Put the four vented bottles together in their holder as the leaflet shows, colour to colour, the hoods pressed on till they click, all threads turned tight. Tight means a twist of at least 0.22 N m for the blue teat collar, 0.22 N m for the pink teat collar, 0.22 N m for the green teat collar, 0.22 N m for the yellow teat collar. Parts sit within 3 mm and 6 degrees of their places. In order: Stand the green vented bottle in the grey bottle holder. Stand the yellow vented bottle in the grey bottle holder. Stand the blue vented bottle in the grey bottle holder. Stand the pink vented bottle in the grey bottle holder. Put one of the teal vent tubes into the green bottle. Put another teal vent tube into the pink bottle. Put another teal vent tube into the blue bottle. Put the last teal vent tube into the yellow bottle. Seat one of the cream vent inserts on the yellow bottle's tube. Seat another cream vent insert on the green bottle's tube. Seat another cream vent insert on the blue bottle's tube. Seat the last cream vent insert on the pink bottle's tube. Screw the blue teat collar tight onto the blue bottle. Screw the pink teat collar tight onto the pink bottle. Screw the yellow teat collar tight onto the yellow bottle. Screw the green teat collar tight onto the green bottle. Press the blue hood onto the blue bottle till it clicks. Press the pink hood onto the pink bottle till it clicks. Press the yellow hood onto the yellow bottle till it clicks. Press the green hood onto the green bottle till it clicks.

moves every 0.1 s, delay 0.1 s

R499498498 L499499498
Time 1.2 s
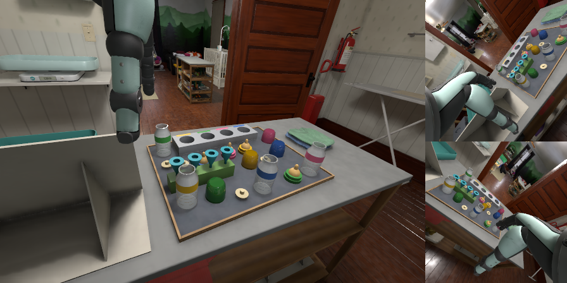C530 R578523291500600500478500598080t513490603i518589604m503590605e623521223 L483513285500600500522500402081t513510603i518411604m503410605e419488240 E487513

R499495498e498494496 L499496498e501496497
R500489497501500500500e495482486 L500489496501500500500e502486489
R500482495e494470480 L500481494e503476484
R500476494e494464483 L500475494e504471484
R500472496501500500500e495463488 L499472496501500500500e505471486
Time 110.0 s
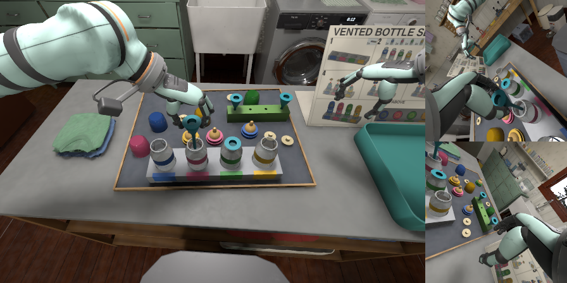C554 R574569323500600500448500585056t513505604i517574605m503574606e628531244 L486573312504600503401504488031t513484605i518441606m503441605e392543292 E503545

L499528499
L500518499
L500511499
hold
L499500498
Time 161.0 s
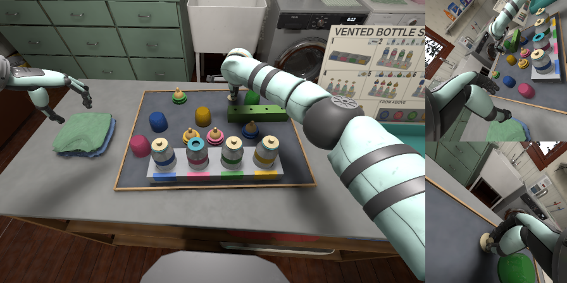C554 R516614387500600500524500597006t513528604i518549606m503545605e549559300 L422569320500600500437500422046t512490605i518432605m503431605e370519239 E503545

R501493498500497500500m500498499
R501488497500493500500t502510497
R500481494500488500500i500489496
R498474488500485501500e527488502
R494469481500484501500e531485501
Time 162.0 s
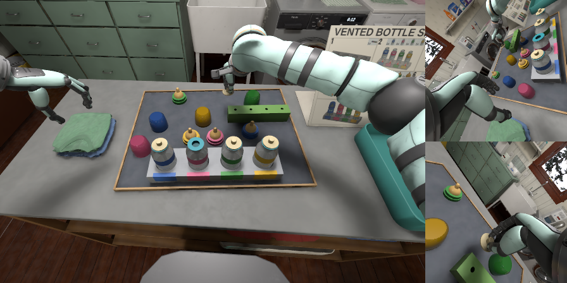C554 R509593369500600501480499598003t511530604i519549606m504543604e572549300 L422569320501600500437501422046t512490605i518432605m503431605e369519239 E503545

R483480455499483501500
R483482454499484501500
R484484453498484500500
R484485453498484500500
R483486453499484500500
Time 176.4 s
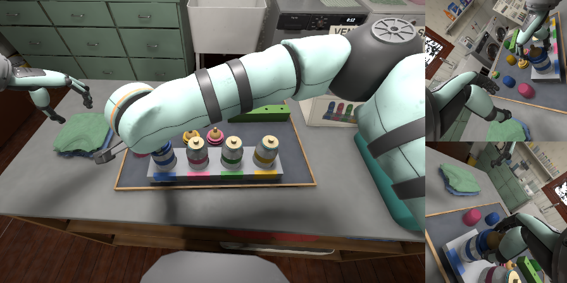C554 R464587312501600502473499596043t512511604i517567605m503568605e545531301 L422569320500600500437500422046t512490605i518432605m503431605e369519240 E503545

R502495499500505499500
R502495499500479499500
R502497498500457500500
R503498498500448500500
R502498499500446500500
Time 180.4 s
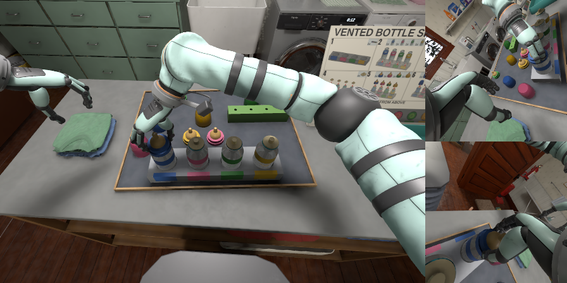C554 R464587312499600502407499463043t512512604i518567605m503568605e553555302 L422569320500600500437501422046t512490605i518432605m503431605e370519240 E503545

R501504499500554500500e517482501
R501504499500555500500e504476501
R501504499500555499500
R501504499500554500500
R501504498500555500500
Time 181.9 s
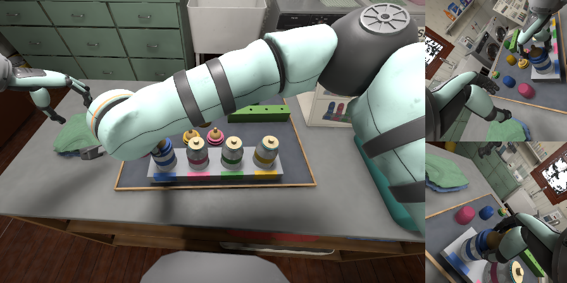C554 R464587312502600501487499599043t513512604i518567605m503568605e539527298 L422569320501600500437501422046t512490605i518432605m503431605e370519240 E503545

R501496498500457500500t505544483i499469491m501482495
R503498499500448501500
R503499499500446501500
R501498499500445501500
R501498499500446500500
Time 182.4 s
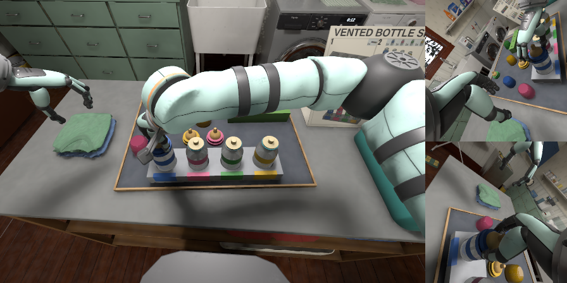C554 R464587312501600502417500556043t513512605i516567605m502567605e556541302 L422569320500600500437501422046t512490605i518432605m503431605e369519240 E503545

R501498499499446501500
R501498499499446501500
R501499499499446500500
R501499499499450500500
R500502499500469501500
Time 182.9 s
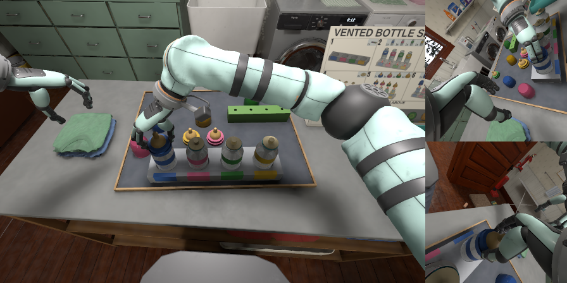C554 R465587312499600501409500458043t513512605i516567605m502567605e555554302 L422569320500600500437500422046t512490605i518432605m503431605e369519240 E503545

R500506498500493500500
R502504498500522499500t503544482i501470491
R502504500501544499500e529500501
R501504500501553500500
R501504500500555500500
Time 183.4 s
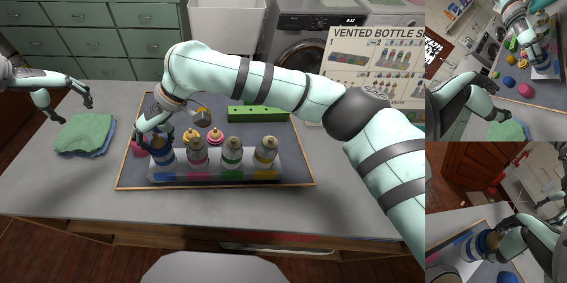C554 R464588312499600502402500483043t511512605i518567605m503568605e556555302 L422569320500600500437501422046t512490605i518432605m503431605e369519240 E503545

R501504500500554500500
R501504499500554500500e490476501
R501504499500555500500
R501504499500555500500t508544482m501482494
R501504499500555499500
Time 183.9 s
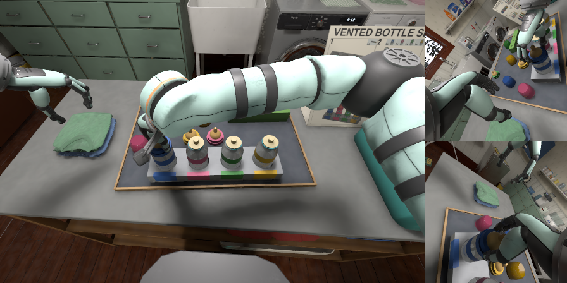C554 R464588312501600502435499576042t509512604i518566605m503568605e556540303 L422569320500600500437500422046t512490605i518432605m503431605e369519240 E503545

R501503499500551499500
R501499499501531500500
R501495499500508500500
R502495499500480500500t510544482
R503496498500457500500
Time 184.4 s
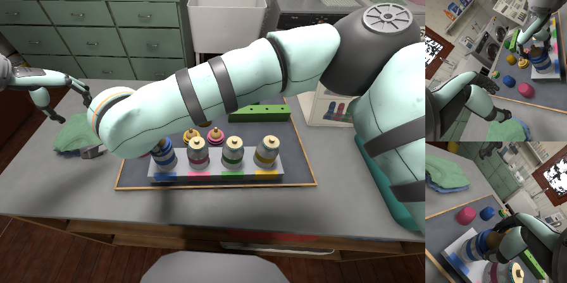C554 R464587312502600501481499598043t510512604i519566605m504568605e540527298 L422569320501600500437501422046t512490605i518432605m503431605e370519240 E503545

R503497498500447500500
R502498498500445500500
R501499499500446501500
R501499499499446501500
R501498499499446501500
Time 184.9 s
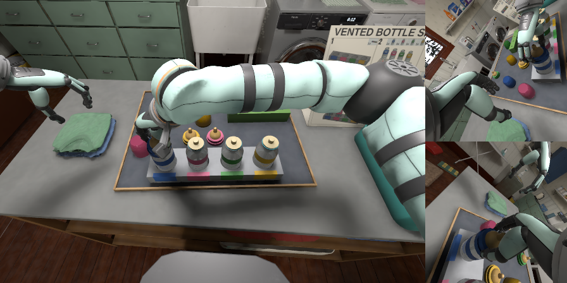C554 R464587311501600503407500537043t515512605i518567605m504567605e559544302 L422569320501600500437501422046t512490605i518432605m503431605e369519239 E503545

R501498500499446501500
R501499499499446501500
R501499499500450501500t503544482
R500502499500469501500
R500506498500493500500
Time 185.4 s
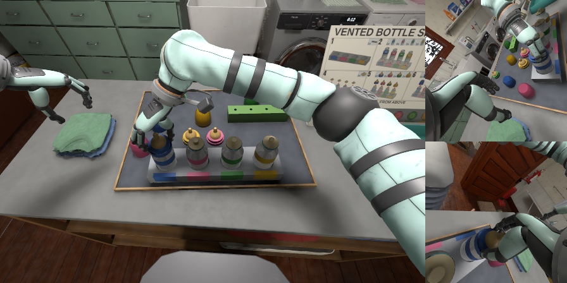C554 R464587312497600501416498445043t515512605i518567605m504567605e552555301 L422569320500600500437500422046t512490605i518432605m503431605e370519239 E503545

R502504498501522499500
R503504499501544499500
R502504499500553500500e526490501
R502504499500554500500e516483501
R501504499500554499500e503476501
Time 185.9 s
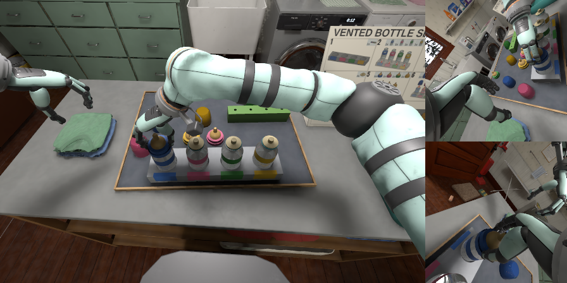C554 R464588312499600502400499503043t512512605i519567605m504568605e559553302 L422569320500600500437501422046t512490605i518432605m503431605e369519240 E503545

R500504499500555499500
R501504499500555500500
R501504498500555500500
R500504499500554499500
R500503499501550499500
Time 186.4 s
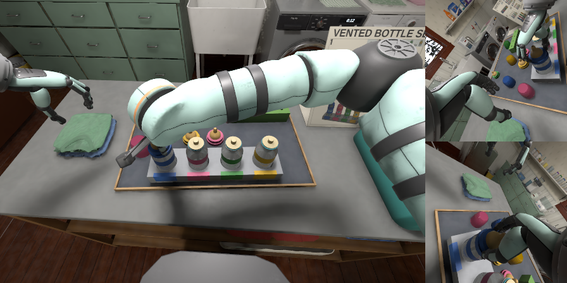C554 R464588312501600501452500588043t512512605i519567605m504568605e551537302 L422569320500600500437500422046t512490605i518432605m503431605e369519240 E503545

R501499498501532499500
R501495499500508500500
R501495499500481500500
R502496498500460500500
R503497499500452500500
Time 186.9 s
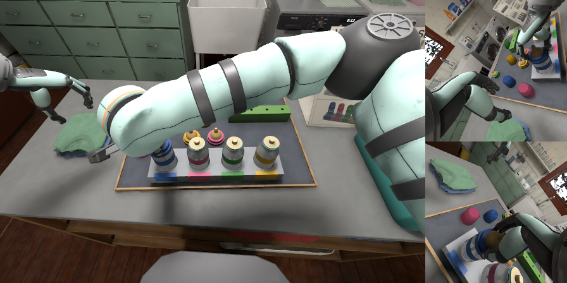C554 R465587312502600501466500594043t513512605i519567605m504568605e543529299 L422569320501600500437501422046t512490605i518432605m503431605e370519240 E503545

R503498499500450501500
R501499498500449501500
R501499499500453501500
R501502499500471501500
R501507499500490501500
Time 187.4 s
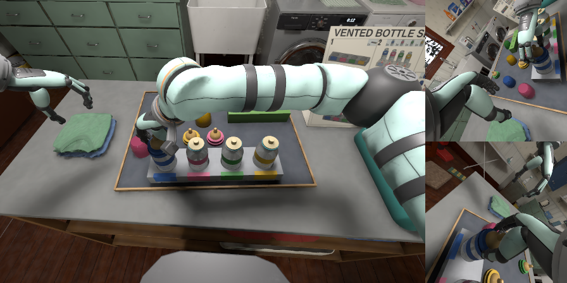C554 R465588312500600503406499533043t513512605i519567605m504568605e560546302 L422569320501600500437501422046t512490605i518432605m503431605e370519240 E503545

R500508501
R499511503499504500500
R498512503499521499500t504544482m500483496
R499512502500540499500
R499512502500549499500
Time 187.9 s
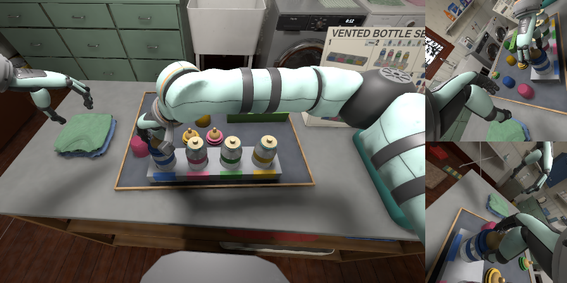C553 R463589314500600502413499549043t511511604i519565605m504567605e558547304 L422569321500600501437501422046t512490605i518432605m503431605e369519241 E503545

R500511502499552499500
R501511502499552499500
R502511502500548499500
R503511501500530499500
hold
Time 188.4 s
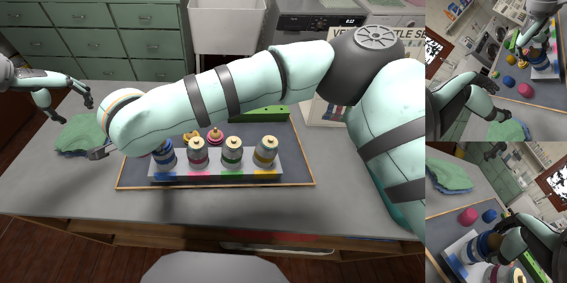C553 R463589314501600503483498599042t504511603i519564605m504567605e542532301 L422569321500600500437501422046t512490605i518432605m503431605e369520242 E503545

R503511501499503499500
hold
hold
hold
R503504498t510535491i498479495m500487497
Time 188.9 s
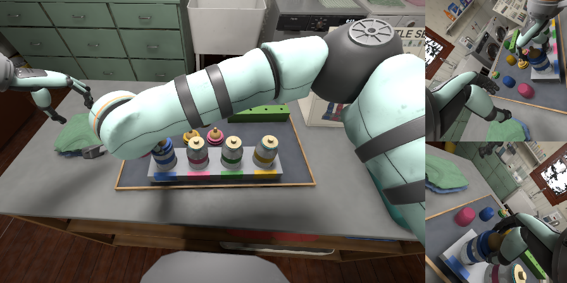C553 R463589314501600503488497599041t503511603i519564605m504567605e539530300 L422569321500600500437501422046t512490605i518432605m503431605e369520242 E503545

R504499496t503513499i499493499m500496499e500500500
R503498497t498500500i500499500m500501500
Rt498499500i500501500
R501498497t499499499i500501500m500502500
R501497497t500499499i500502500m500503500
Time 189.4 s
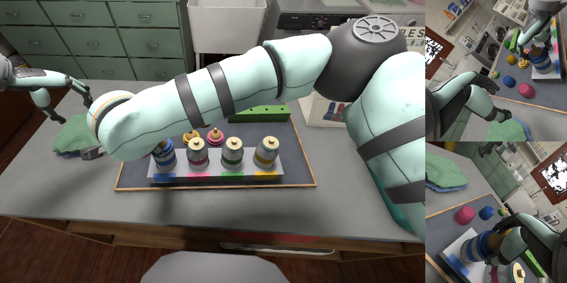C554 R464588312502600502488499599046t503509604i520566605m504568605e539530298 L422569320500600500437500422046t512490605i518432605m503431605e370519240 E503545

R501494498500498500500t502495499i500505500m500506500
R501489500500496500500t506489500i499513500m500511500
R504481502499494501500t507491501m500510500
R509475505499492501500t507495501i498507500m500506500
R519476512500490500500t505500501i499500500m500501500
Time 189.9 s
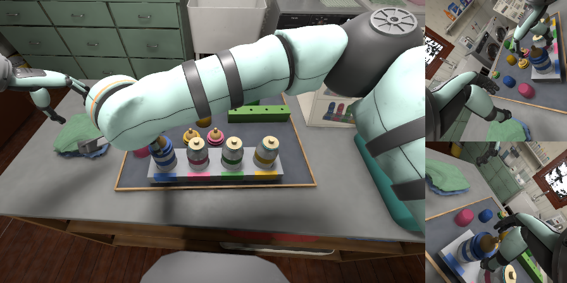C554 R465582313501600501481499598067t509499603i519578605m504579605e542528299 L422569320501600500437501422046t512490605i518432605m503431605e370519240 E503545

R529482520500490500500i499499500m500498500
R536493526500491501500
R539504529500491500500t501501500
R539514529500490500500
R537521527499490500500e541536497
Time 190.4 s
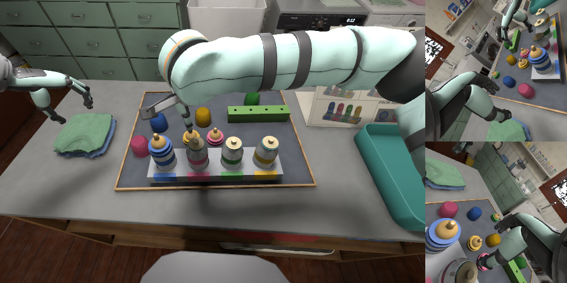C554 R482578326501600501463499593065t512500604i518578605m504578605e563533301 L422569320501600500437501422046t512490605i518432605m503431605e369519240 E503545

R534528524500491500500
R530533521500491500500
R522533515500491500500
R514529509500491501500
R507522504500492501500
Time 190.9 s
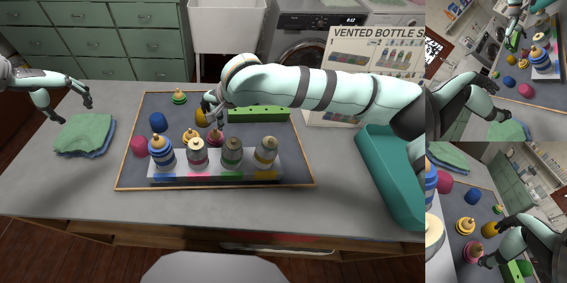C554 R497595338500600500447500585064t513501604i518578605m504578605e581551298 L422569320500600500437501422046t512490605i518432605m503431605e369519240 E503545

R503515500500494500500
R501507499
hold
hold
R501512499
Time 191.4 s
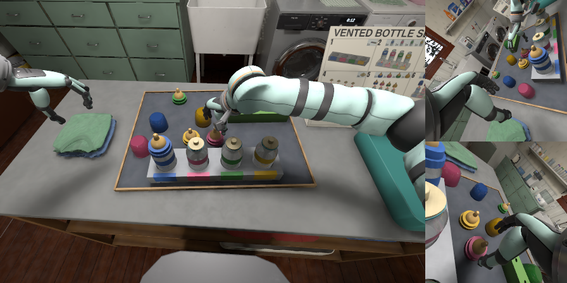C554 R498601339500600500441500580064t513501604i518578605m504578605e583556296 L422569320500600500437501422046t512490605i518432605m503431605e369519240 E503545

R501526499
R501528499
R500525499
R500517498
R501508499
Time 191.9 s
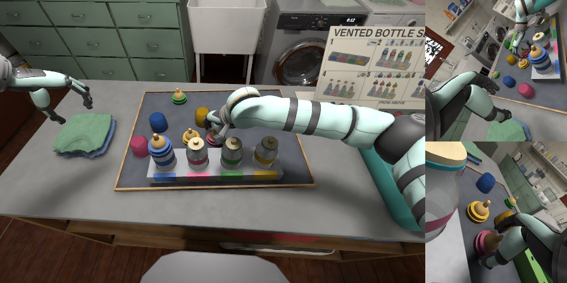C554 R498614339500600500441500580064t513501604i518578605m504578605e582564295 L422569320500600500437500422046t512490605i518432605m503431605e369519240 E503545

hold
hold
hold
Rt500508500i500494500m500494500
Rt500513500i500488500m500489500
Rt500514500i500487500m500488500
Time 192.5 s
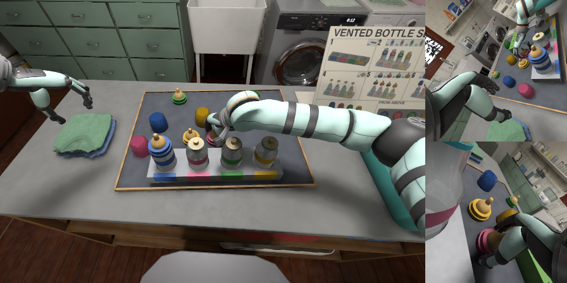C554 R498616339500600500441500580059t513504604i518575605m504575605e582566295 L422569320500600500437500422046t512490605i518432605m503431605e369519240 E503545

Rt500511500i500489500m500489500
R501499498t500505500i500498500m500501500
Rt501508500i500498500
R501498499500499500500t501512499i500495499m500499499
R501495500500496500500t501512498i500492499m500497499
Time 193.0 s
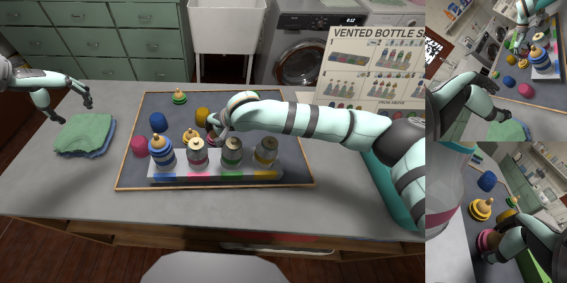C554 R498615339500600500440500580046t513511605i518569605m503569605e583566295 L422569320500600500437501422046t512490605i518432605m503431605e369519240 E503545

R501488500500492500500t501512498i499490499m500495499
R501479499500488501500t501513498i499490499
R501470498500485500500t501514498i499489499m500495499
R500462498500484500500t501515498m501494499
R500455499500484500500t501516498i500488499
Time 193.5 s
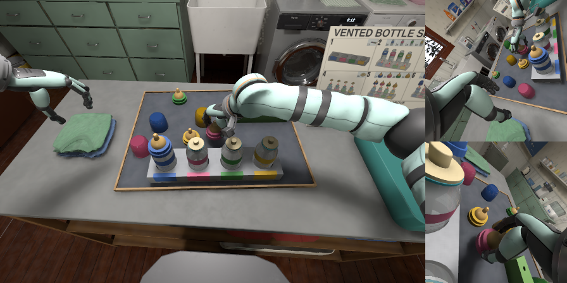C554 R498605339500600500425500566044t513512604i518569605m503569605e584560295 L422569320500600500437501422046t512490605i518432605m503431605e369519240 E503545

R500450498500483500500
R498451491500483500500t501517497
R492456479499484500500
R487466467499484500500
R483477458500484500500
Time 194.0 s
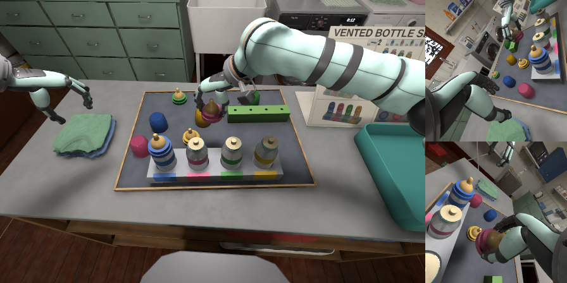C554 R495581333500600501408500540044t513512604i519568605m504569605e585547296 L422569320500600500437500422046t512490605i518432605m503431605e369519240 E503545

R483488458500484500500
R485495463499483500500
R489501471499485500500
R493504481499488500500
R497504489499492500500
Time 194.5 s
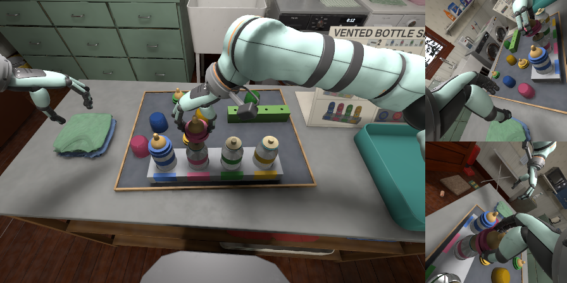C554 R487577314500600501401500511044t513512604i519568605m504569605e582544298 L422569320500600500437500422046t512490605i518432605m503431605e369519240 E503545

hold
hold
hold
R504502499501500508500
R506507500501500515500
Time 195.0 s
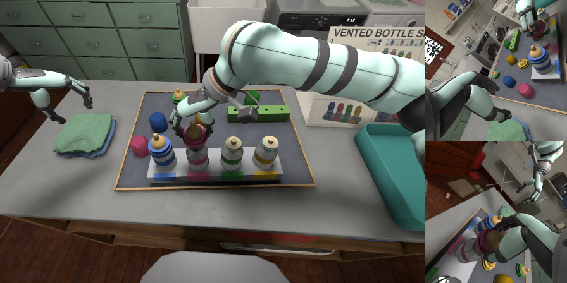C554 R487578312498600500400498506044t513512604i519568605m504569605e581546298 L422569320500600500437501422046t512490605i518432605m503431605e369519240 E503545

R508508500501500517500
R507507499501500515500
R504507499501500509500
R500507499
R499505498
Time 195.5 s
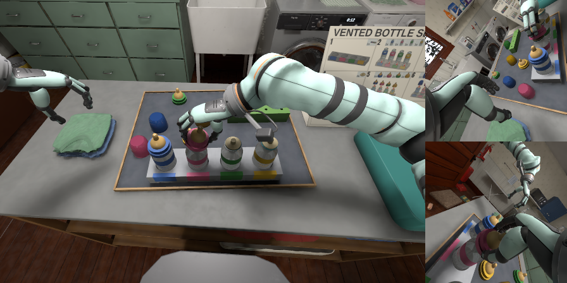C554 R488583313474597502403474506044t513512604i519568605m504569605e590561292 L422569320500600500437500422046t512490605i518432605m503431605e369519240 E503545

R500504499
R499502499
R498500499
R497499499500500496500
R497499499499500492500
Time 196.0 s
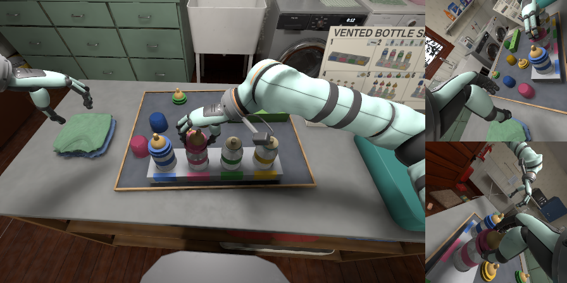C554 R487585313476597502403476506044t513512604i519568605m504569605e590563292 L422569320500600500437500422046t512490605i518432605m503431605e369519240 E503545

R496499499499500490500
R497499499500500488500
R499500499500500489500
R500501499500500491500
R501502499500501495500
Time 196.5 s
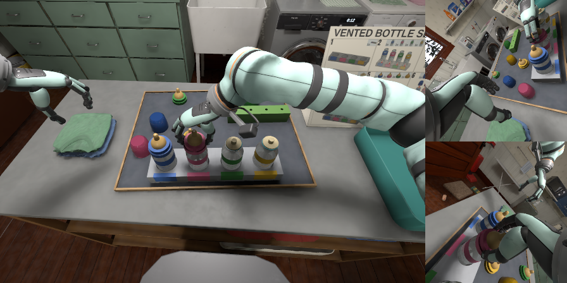C554 R486586313495600501400495506044t513512604i519568605m504569605e583554297 L422569320500600500437500422046t512490605i518432605m503431605e369519240 E503545

R502503498500500498500
R502502498
R501502499
hold
hold
R501502499500508500500t502520497i498486498m500493500
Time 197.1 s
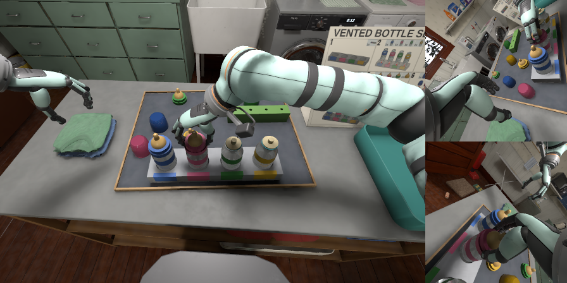C554 R487587313498600501400498506044t513512604i519568605m504569605e581553298 L422569320500600500437501422046t512490605i518432605m503431605e369519240 E503545

R501502499500515500500t503527494i498482497m500491499
R502503499500517500500t503528493i498481496
R502503498499518500500t503529493i499480496m501489498
R501503498499518500500
R502504499500520499500
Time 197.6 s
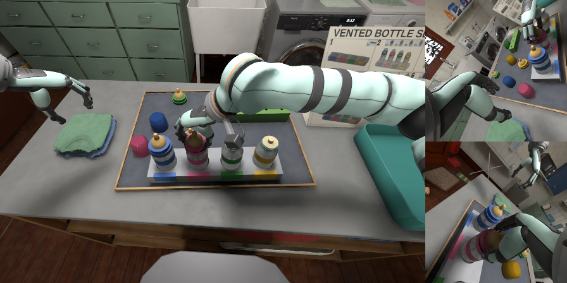C554 R487587313498600501406498534043t513512604i518568605m503569605e583550298 L422569320500600500437501422046t512490605i518432605m503431605e369519240 E503545

R502504498499533499500
R501504498499547499500
R501504498499552500500
R501503498500549500500
R501499498500531499500
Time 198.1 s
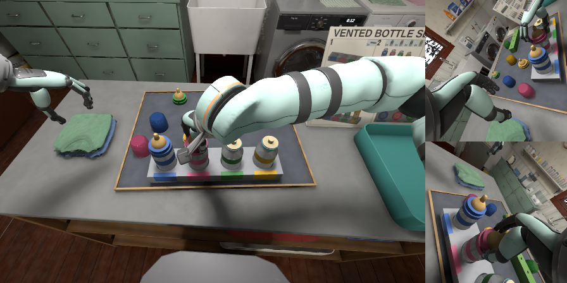C554 R487587313498600501455498589043t512512604i518568605m504569605e575539300 L422569320500600500437500422046t512490605i518432605m503431605e369519240 E503545

R502495498500507499500
R502495499499479500500
R502497499499457500500
R503498498500447500500e535538493
R502498499500445501500
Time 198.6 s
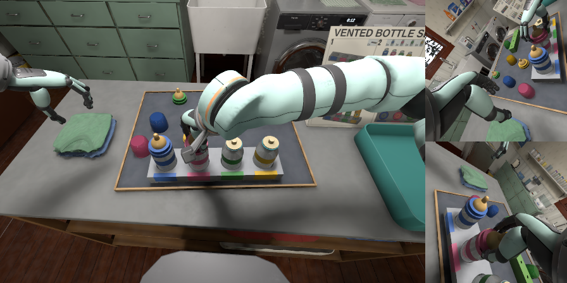C554 R487586312500600500433500575043t513512604i518568605m504569605e576539299 L422569320500600500437501422046t512490605i518432605m503431605e369519240 E503545

R501499500500445501500
R501499500500446501500
R501498500500446501500e487522503
R500497499500446501500
R500498499499446500500
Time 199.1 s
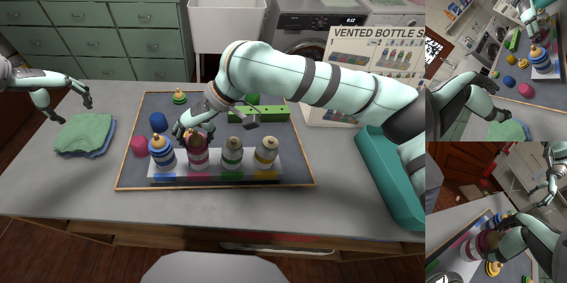C554 R487586312499600500402499480043t513512605i518568605m504568605e580553298 L422569320500600500437501422046t512490605i518432605m503431605e369519240 E503545

R501499499499450500500
R500502499500469500500
R500506498500493500500
R502505498500521499500
R502505499500544499500
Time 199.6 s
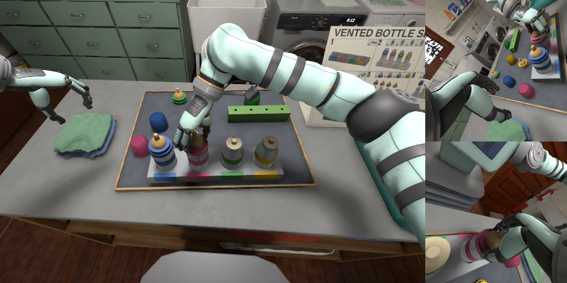C554 R487587312499600499425498434043t514512605i518568605m504568605e567555301 L422569320500600500437501422046t512490605i518432605m503431605e370519240 E503545

R502505500500553500500
R502505500500554500500e529492493
R501505500500554500500e519486495
R501505499500555500500e507482499
R501505499499555500500e494480503
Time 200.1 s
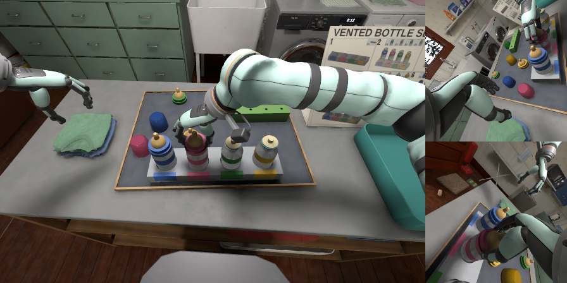C554 R487587313499600501404499527043t513512605i518568605m504569605e582551298 L422569320500600500437501422046t512490605i518432605m503431605e369519241 E503545

R501505499499555500500e480478507
R501505499500554499500
R501504499500551500500
R501500499500532500500
R501496499500507499500
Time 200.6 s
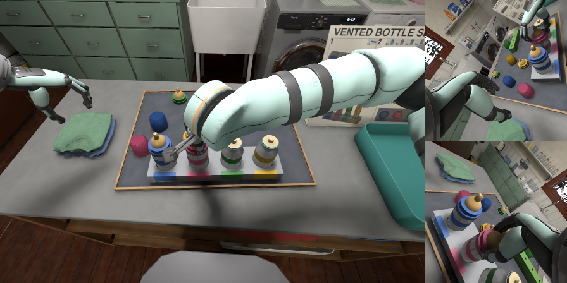C554 R487587312499600501467499595043t513512605i518567605m504569605e570535301 L422569320500600500437500422046t512490605i518432605m503431605e370519240 E503545

R502495499500479500500
R502496498500457500500
R503498498500448500500
R502498499500446501500
R501498499500446501500
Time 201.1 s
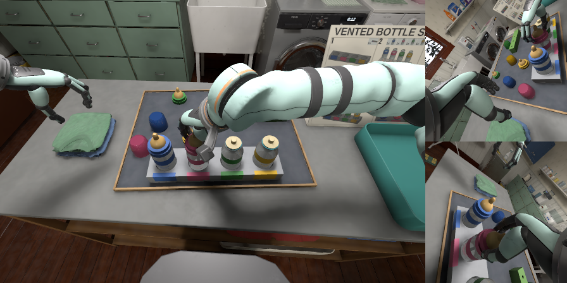C554 R487586312500600501419500559043t513512605i518568605m504569605e579543298 L422569320500600500437501422046t512490605i518432605m503431605e369519239 E503545

R500499500500446501500e500525499
R501499500499446501500
R501498500499446501500
R501498499499446500500
R500499499500449500500
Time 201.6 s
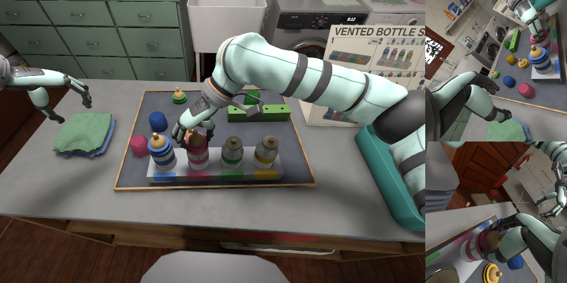C554 R487586312499600500408499460043t513512605i518568605m504568605e577554299 L422569320500600500437500422046t512490605i518432605m503431605e369519239 E503545

R500502499500469500500
R500505498500494500500
R502505498500522499500
R502505499500544499500t501529493i499481497m500490498
R502505500500553499500
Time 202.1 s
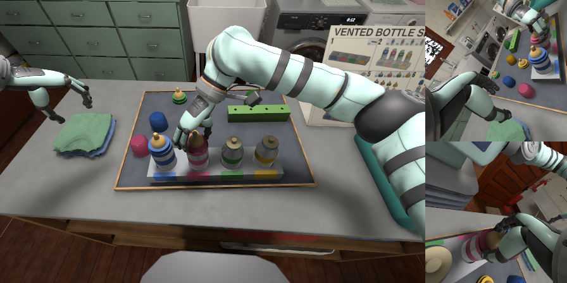C554 R487587312499600500415499448043t513512605i518567605m504568605e570555301 L422569320500600500437501422046t512490605i518432605m503431605e370519240 E503545

R502505500500554499500e528492492
R501505500500554500500e519487495
R501505499500555500500e508482499
R501505499500555500500e494481503
R501505499500555500500
